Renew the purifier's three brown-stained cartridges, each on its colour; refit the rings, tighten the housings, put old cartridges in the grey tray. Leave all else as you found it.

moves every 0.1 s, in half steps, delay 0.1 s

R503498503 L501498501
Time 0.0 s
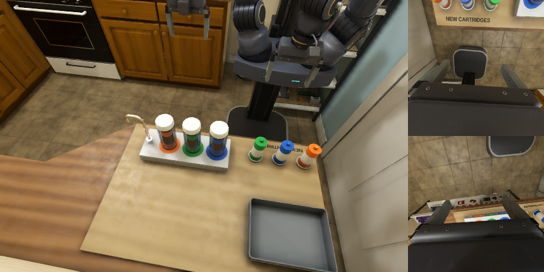C554 R487594421500600500598500478110e523521489 L565606375500600500402500521110e627527419

B502497500
B508491501
R500500500 L501500501 B516481502
B524471503
B531463504
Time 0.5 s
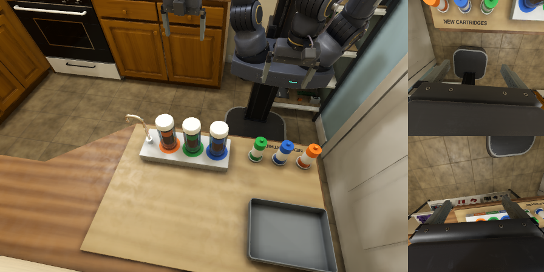C554 R482593418500600500598500479110e519521486 L560605372500600500402500521110e622527417

B537456504
B541452505
B543450505
B545448506
B543450505
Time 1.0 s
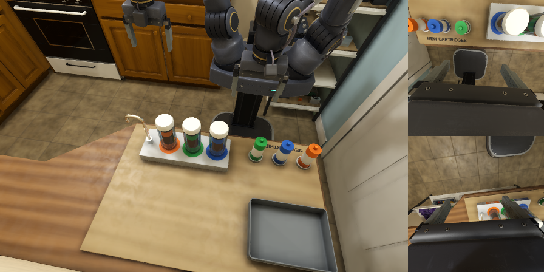C554 R454594401500600500598500480110e493521471 L534606356500600500402500519110e597527403

B541451505
B536457504
B531463504
B524472503
B517480502
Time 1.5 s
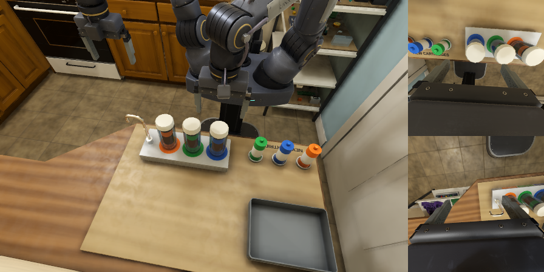C554 R430594385500600500598500482110e466521455 L510606342500600500402500518110e572527389

B508491501
hold
hold
hold
hold
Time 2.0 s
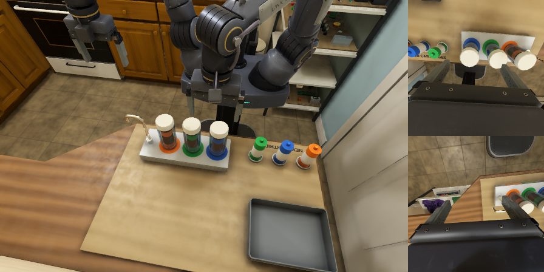C554 R427594382500600500598500482110e460521452 L507605339500600500402500517110e566527386

hold
hold
hold
R515504492500524500460 L520504502500500500460
R529510481500552500500 L541510503500500500460
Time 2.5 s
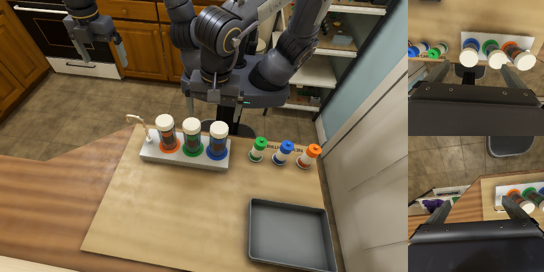C554 R426594382500600500598500481110e460521451 L506606339500600500402500518110e566527386

R543516469500576500500 L564516502500498500460
R550520465500594500500 L579520503
R554522460499602501500 L585522503499498501461
R554522460499604501500 L579522503
R554522460500606500500 L565518504
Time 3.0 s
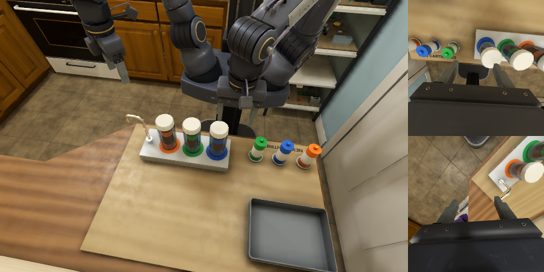C554 R437599373500600500559500419071e458521447 L524611339500600500401500516068e576524388

R554522460499608499500 L547512503
R554522460499606499500 L526504502
R554522460499606501500
R553524459500606500500
R553522459497606500500 L501500501
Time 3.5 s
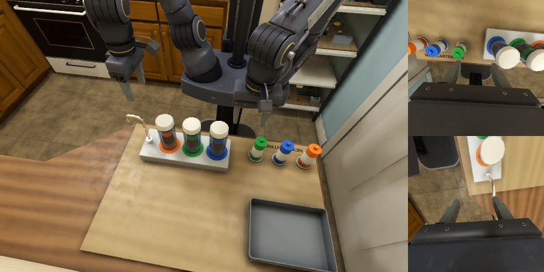C554 R451605362499600500469500405070e454522438 L532613340500600500401500516064e583522391

R553522462497606500500
R551520463500600500500
R536516473500572500500
R521508487500542500500
R513504495499526499500
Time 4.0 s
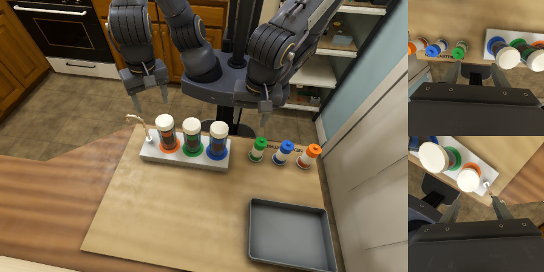C554 R462611353499600500411500455070e454523426 L532613340500600500401500516064e583522390

R511502494499520499500
R511504494500520500500
R513502493500520500500e512498487
R513504493500520500500e529492486
R513504493500520500500e549486486
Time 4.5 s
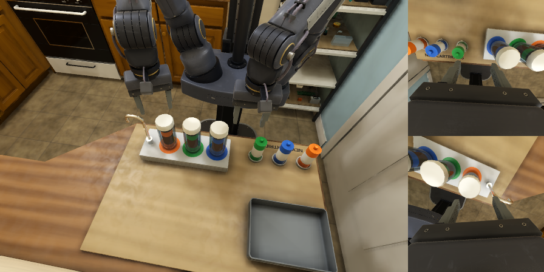C554 R465612351500600500404500473070e455524423 L532613340500600500401500516064e583522390

R511504494500520500500e560484485
R513504493499522501500e569486485
R513504493499526501500e579488481
R515504490500532500500e590492475
R515504490500532500500e588496473
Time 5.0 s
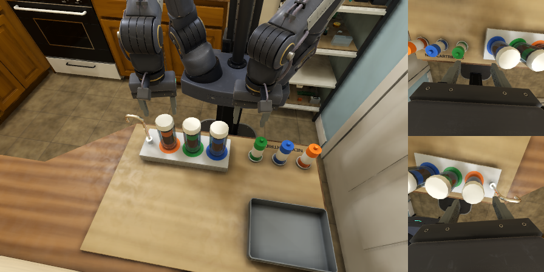C554 R468613349500600500400500493070e471520419 L532613340500600500401500516064e583523391

R510502493499520501500e559500481
Re522500494
hold
hold
hold
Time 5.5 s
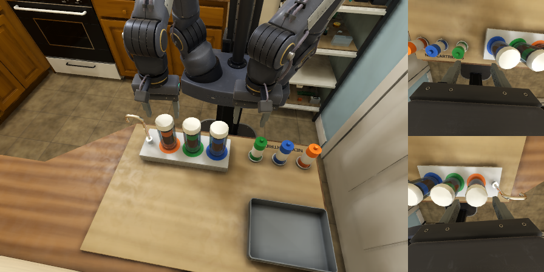C554 R470614347500600500400500505070e483520416 L532613340500600500401500516064e583522390

hold
R502498504
L502496504
hold
R500498503
hold
R500502503
R500522503e515504484
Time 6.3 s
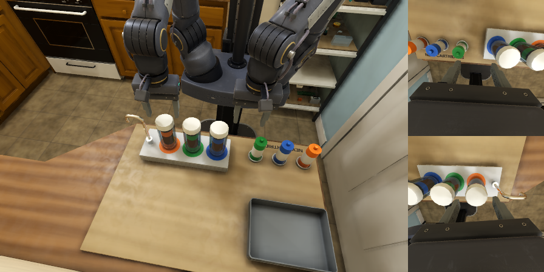C554 R470614348500600500400500505070e483519417 L532613340500600500401500516064e583522391

R500544503e530510471
R501556501e540514461
R501556501500502500500e543518458
R500544503e536516465
R500528503e522512477
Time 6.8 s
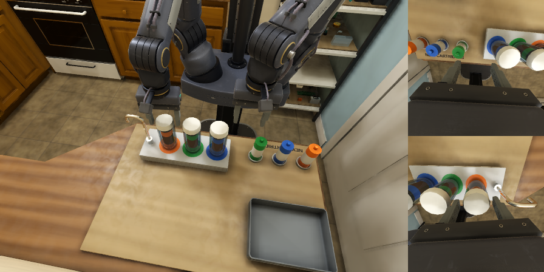C554 R470625348500600500400500506070e490522409 L532613340500600500401500516064e583522391

R500514503e511506488
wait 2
R501498501500500500460
R501498501500500500460
R500498503500500500460
R500498503
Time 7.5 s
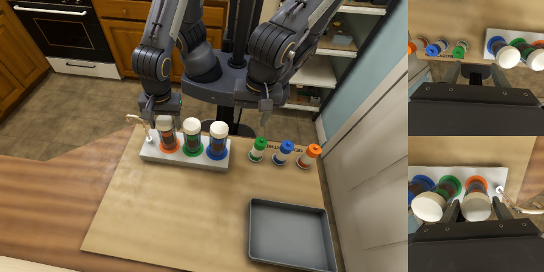C554 R470629348500600500400500506070e493524407 L532613340500600500401500516064e583522391

hold
R501498501500500500460
R501498501500492500490 L501500501
R501498501500456500490
R501498501500414500490
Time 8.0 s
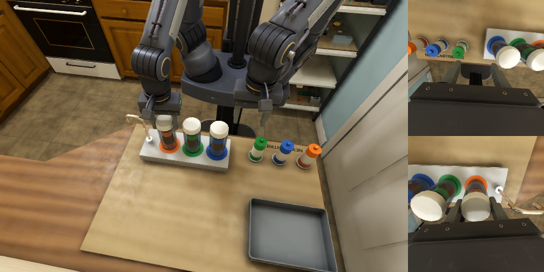C554 R470629348500600500400500501056e493524407 L532613340500600500401500516064e583522391

R501498501500392500500
R501496501500388500500
R503496503500386500500
R504496501500388500500
R504496501500388500500
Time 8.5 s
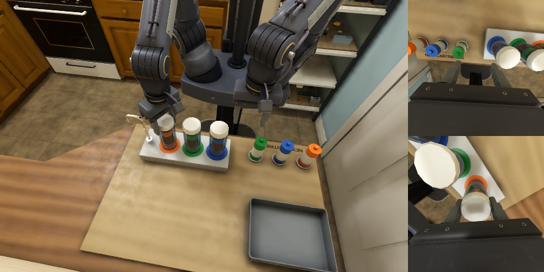C554 R469628348500600500441500419056e482522409 L532613340500600500401500516064e583522391

R506496503501388499500
R504496504501388499500 L501498501
R504496504501388499500
R504496504501388499500
R506496505501388499500
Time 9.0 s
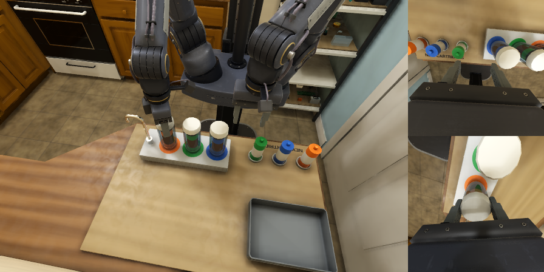C554 R469628347500600500535500406056e473523411 L532613340500600500401500516064e583522391

R506494505501388499500
R504494507501390499500
R504494507501390501500
R504494507501390501500
R503494508501388501500
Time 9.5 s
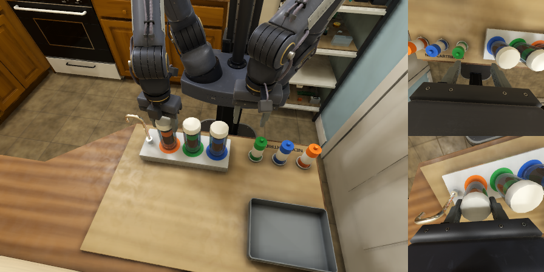C554 R469628347500600499598500478056e466524411 L532613340500600500401500516064e583522391

R502496507501386501500
R502496507501390501500
R502496507501388501500
R502494507501388501500
R500494506501388501500
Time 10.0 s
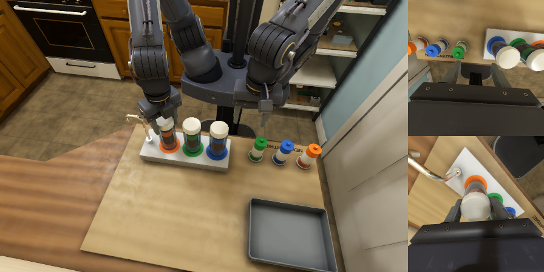C554 R470628347500600500571500571056e460525412 L532613340500600500401500516064e583522391

R500494506501390501500
R500496506500388500500
R499496504499388501500
R499496504499386501500
R499496504499388501500
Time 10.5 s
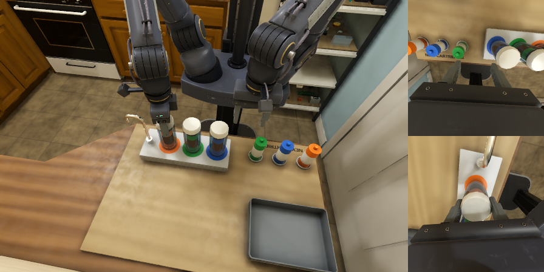C554 R470628348500600500480500598056e456527412 L532613340500600500401500516064e583522391

R499496504499388501500
R500496503499388501500
R500496503500390500500
R500494503500388500500
R501494501500394500500
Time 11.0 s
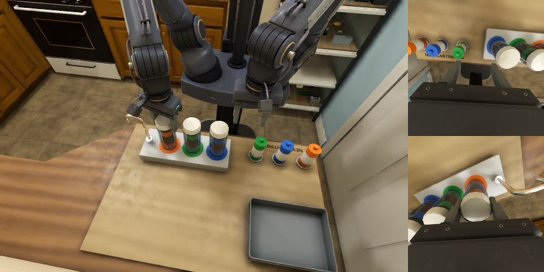C554 R470628348500600500407500537056e451529412 L532613340500600500401500516064e583522391

R501496501500432500500
R501496501499474499500
hold
hold
R501496501499500499511
hold
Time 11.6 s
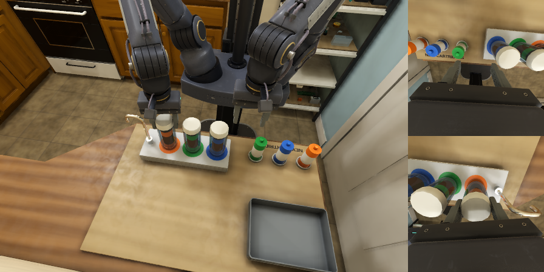C554 R469628348500600500400500497056e449530412 L532613340500600500401500516064e583522391

hold
hold
R501498501500508500500
R501498501500544500500
R501500501500584500500
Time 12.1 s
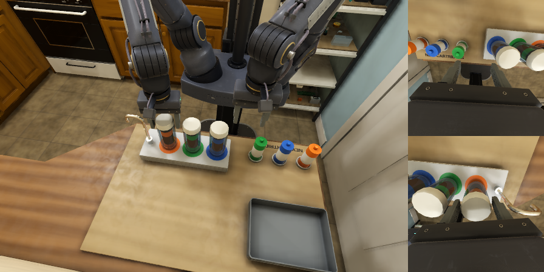C554 R470627348500600500400500502067e449530412 L532613340500600500401500516064e583522391

R503500503500606500500e524490498
R502498504500612500500
R501498501500610500500
R500498500500612500500
R501500501500612500500
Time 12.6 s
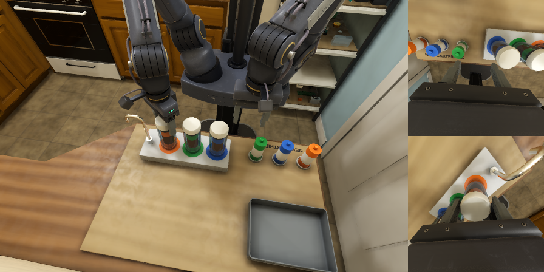C554 R470628348500600500443500582067e454527413 L532613340500600500401500516064e583522391

R500498503501610501500
R502498504501612501500
R501498501500612500500
R501500501500610500500
R501500501500612500500
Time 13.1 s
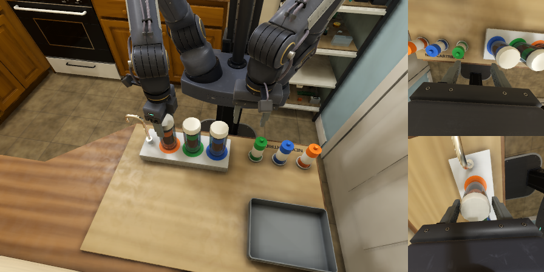C554 R470627348500600500537500593067e458526412 L532613340500600500401500516064e583522391

R501498501500612500500
R501498501500612500500
R500498503500612500500
R500500503500610500500
R501498501500610500500
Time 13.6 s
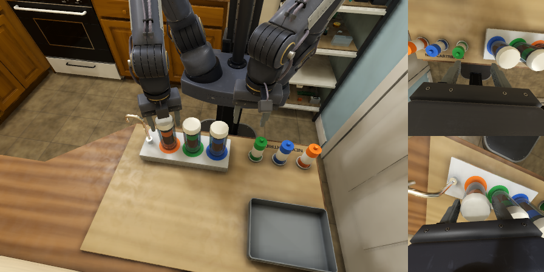C554 R470628348500600500598500519067e462524412 L532613340500600500401500516064e583522391

R501498501501612501500
R501498501500610500500
R500500503500610500500
R501500501500612500500
R501498501500612500500e534494493
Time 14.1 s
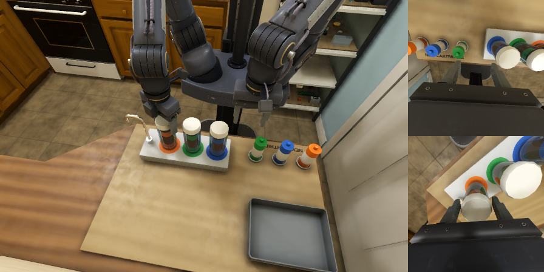C554 R470628348500600500569500428067e468523412 L532613340500600500401500516064e583522391

R501498501500610500500
R500498503500610500500
R500500503500612500500
R501500501499612501500
R501500501500612500500
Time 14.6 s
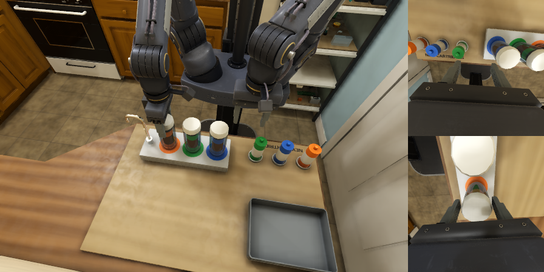C554 R470628348500600500477500403067e476522410 L532613340500600500401500516064e583522391

R501498501500612500500
R500498503500612500500
R500498503501610501500
R500500503500610500500
R501500501500604500500
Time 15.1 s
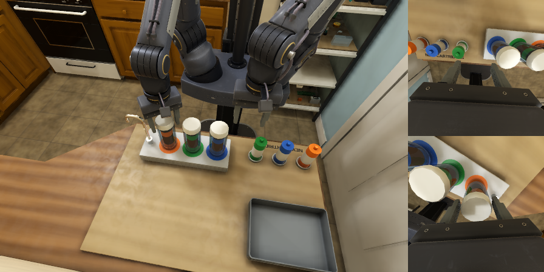C554 R470628348500600500406500466067e486522409 L532613340500600500401500516064e583522391

R501498501500568500500e542508490
hold
hold
R500500503500500500460
R500500503500500500460
R500500503500500500460
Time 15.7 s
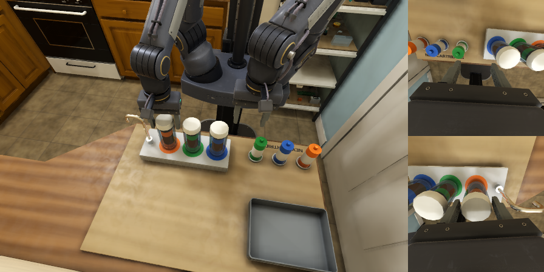C554 R470628348500600500400500506067e494523407 L532613340500600500401500516064e583522391

hold
R501498501499500501460
R501498501499500501490
R501498501500492500490
R501498501500456500490
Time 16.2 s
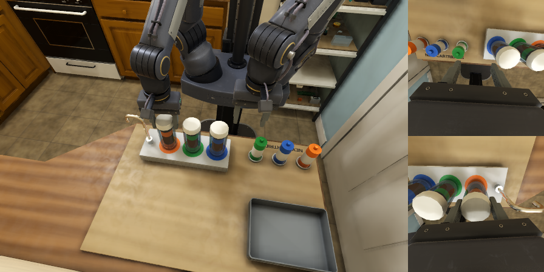C554 R470628348500600500400500506056e494523407 L532613340500600500401500516064e583522391

R501498501500414500500
R501498501500390500500
R501496501500388500500
R503496503500390500500
R503496503500390500500
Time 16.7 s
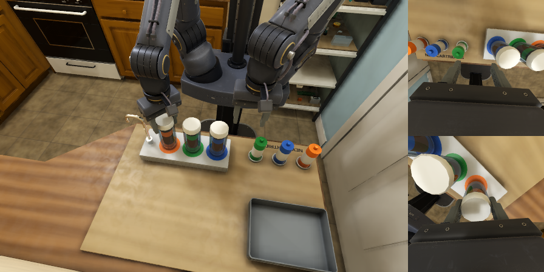C554 R469628348500600500426500433056e485522409 L532613340500600500401500516064e583522391

R503496503500388500500
R504496504500390500500
R504496504500386500500
R504494504500386500500
R504494504500388500500
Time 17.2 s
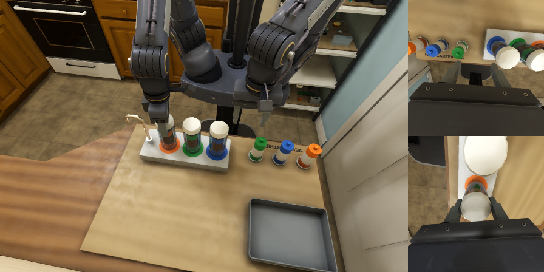C554 R469628347500600500516500401056e475522411 L532613340500600500401500516064e583522391

R504496504500388500500
R506496505501390499500
R504494507501390499500
R504494507501388499500
R504494507501390499500
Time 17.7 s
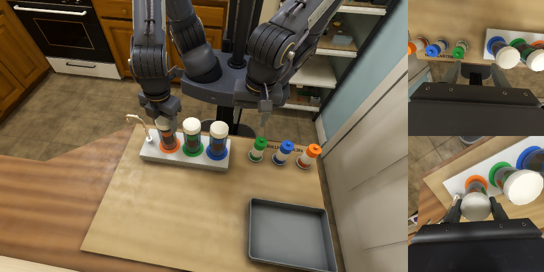C554 R469627347500600500591500459056e468523412 L532613340500600500401500516064e583522391

R504494507501388499500
R502494507501388499500
R502494507500388500500
R502494507501390501500
R502494507501390501500
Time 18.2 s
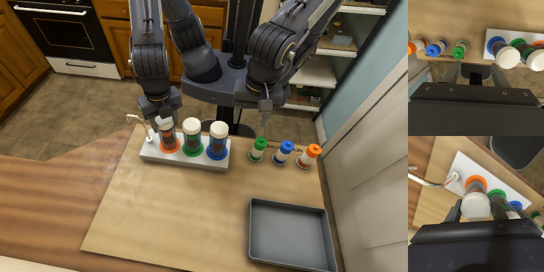C554 R470627347500600499583500555056e462524412 L532613340500600500401500516064e583522391

R500494506501390501500
R500494506501386501500
R500494506501388501500
R499494504501388501500
R499494504501388501500
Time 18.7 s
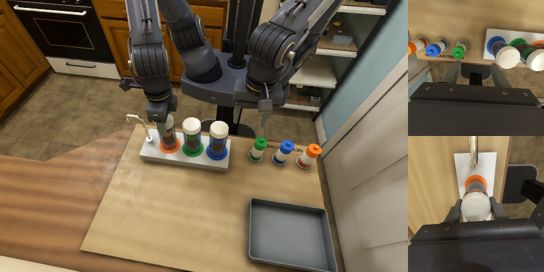C554 R470627347500600500500500600056e457526413 L532613340500600500401500516064e583522391

R499494504501386501500
R499494504500388500500
R500494503499388501500
R500494503499390501500
R500494503499388501500
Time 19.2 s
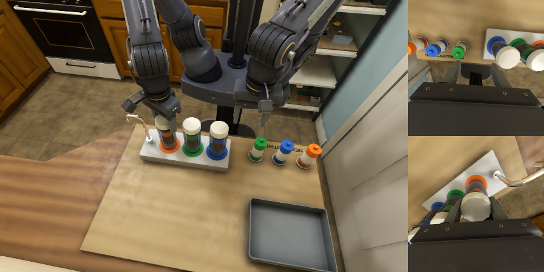C554 R470627348500600500416500554056e452528413 L532613340500600500401500516064e583522391

R501494501499396501500
R501496501499434501500
R501496501499474501500
hold
hold
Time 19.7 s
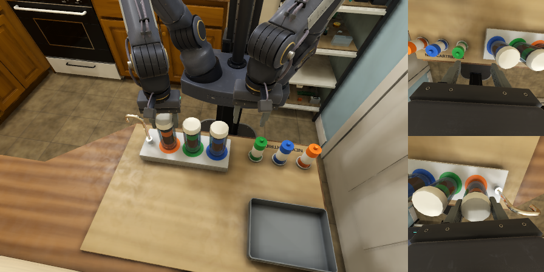C554 R470627348500600500400500497056e449529413 L532613340500600500401500516064e583522391

R501496501499500501510
hold
hold
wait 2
R501498501500500500500
R501498501500508500500
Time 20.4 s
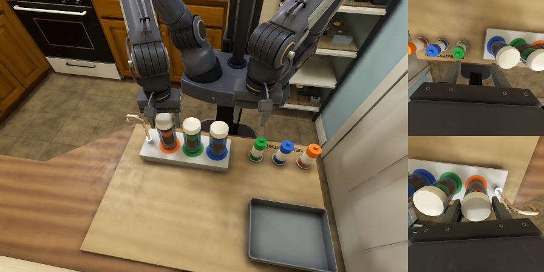C554 R470627348500600500400500497066e449529413 L532613340500600500401500516064e583522391

R500500503500544500500
R500500503500584500500e518490498
R501498501500606500500
R501498501500612500500
R501498501500610500500
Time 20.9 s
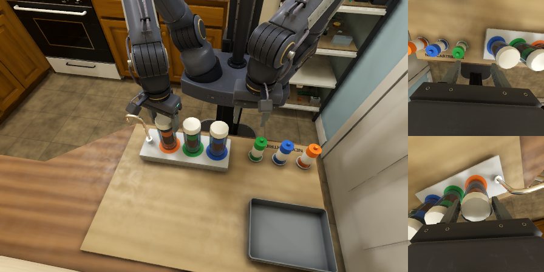C554 R470627348500600500416500554066e452528413 L532613340500600500401500516064e583522391

R500498503500610500500
R501498501500612500500
R501500501500610500500
R503500503500612500500
R502500504501612501500
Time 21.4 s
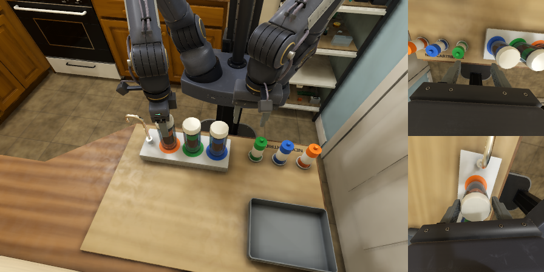C554 R470627348500600500499500600066e456526413 L532613340500600500401500516064e583522391

R501498501500610500500
R500498500500610500500
R501498501500610500500
R501498501500614500500
R501498501500612500500
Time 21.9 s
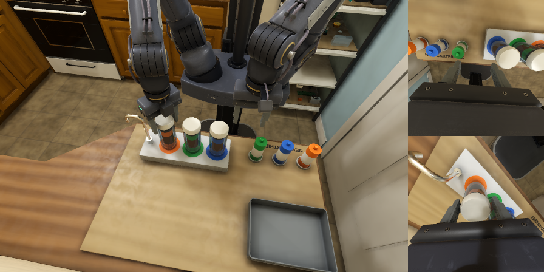C554 R470627348500600500584500555066e461524412 L532613340500600500401500516064e583522391

R500500503500610500500
R500500503500612500500
R500498503500610500500
R501498501500612500500
R501498501500612500500
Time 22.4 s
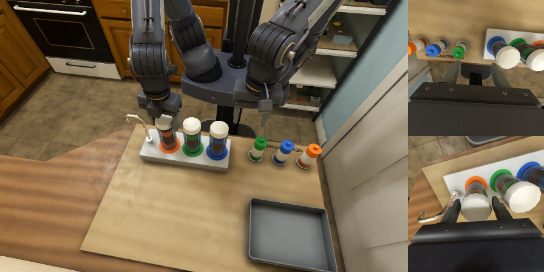C554 R469627348500600500592500460066e466523412 L532613340500600500401500516064e583522391

R501500501500612500500e532496495
R501500501500612500500
R501498501500612500500
R500498503500612500500
R500498503500610500500
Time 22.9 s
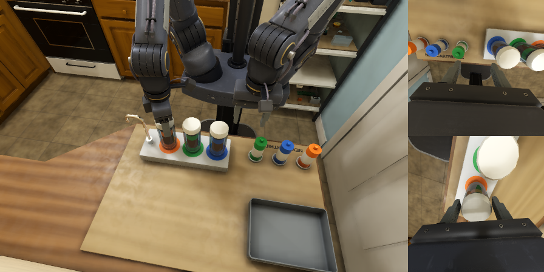C554 R470627348500600500516500401066e473522411 L532613340500600500401500516064e583522391

R501500501500610500500
R501498501500610500500
R500500503500612500500
R500498503500610500500
R501500501500612500500
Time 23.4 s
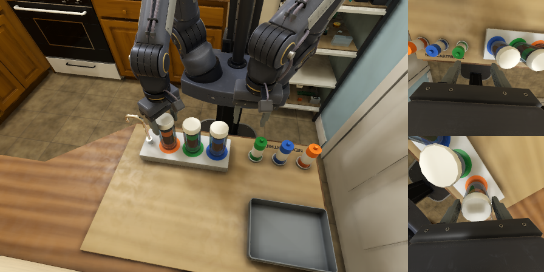C554 R470627348500600500426500432066e482522410 L532613340500600500401500516064e583522391

R501498501500612500500
R500500503501602501500e558510486
R500498503501564501500
R501498501499526501500
hold
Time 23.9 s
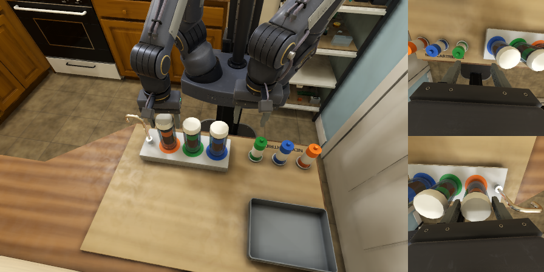C554 R470627348500600500400500505066e494523407 L532613340500600500401500516064e583523391

R500500503500500500460
R501500501500500500460
R501500501500500500460
hold
hold
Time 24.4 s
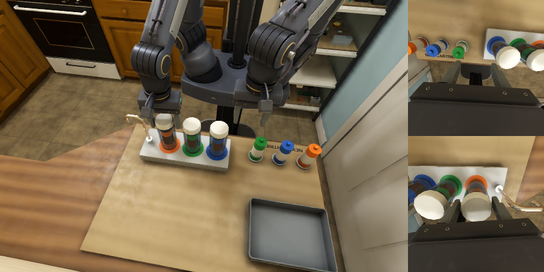C554 R470627348500600500400500506060e494523407 L532613340500600500401500516064e583522391

R501498501500500500460
R501498501500492500490
R501498501500454500490
R501496501500414500490
R501496501500392500500
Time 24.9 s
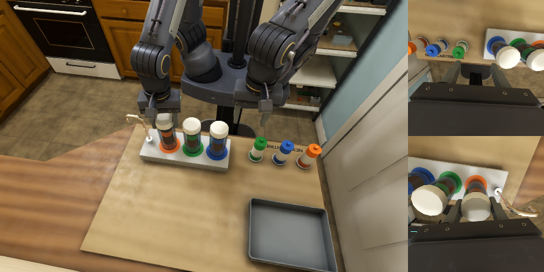C554 R469627348500600500401500486056e492523408 L532613340500600500401500516064e583522391

R501496501500388500500
R503496503500390500500
R503496503500390500500
R504496501500390500500
R504494504500388500500
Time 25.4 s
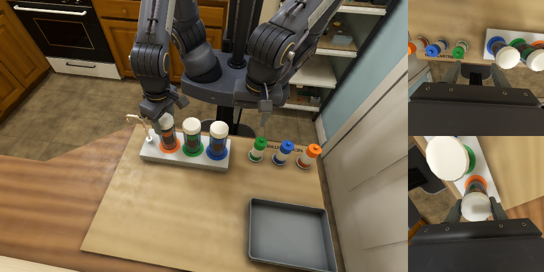C554 R469627348500600500457500410056e481522410 L532613340500600500401500516064e583522391

R504494504500386500500
R504494504500388500500
R504494504500386500500
R504494504500388500500
R506494505500388500500
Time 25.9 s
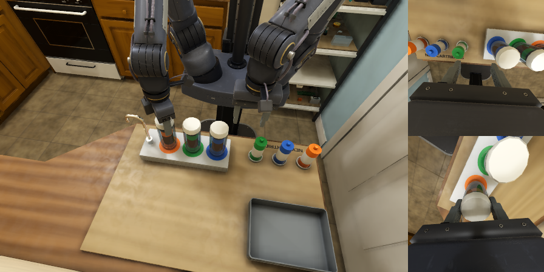C554 R469627347500600500553500415056e472522412 L532613340500600500401500516064e583522391

R504494507501388501500
R504494507501386501500
R503494506501390501500
R503494506501390501500
R502494507501388501500
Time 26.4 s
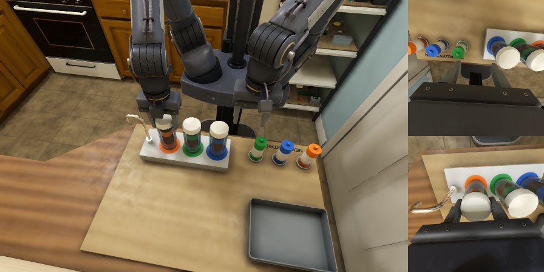C554 R470627347500600500600500498056e465524412 L532613340500600500401500516064e583522391

R502494507501388501500
R502494507500390500500
R502494507500388500500
R500494506500386500500
R500494506500388500500
